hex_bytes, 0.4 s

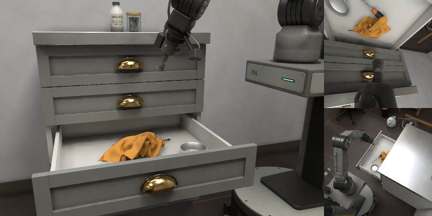R -5 94 750, -37 86 36, -64 5 -77, 40. Camera 409, 0 27 96, 100 0 0

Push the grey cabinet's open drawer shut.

CC28C08688DE6737EC000
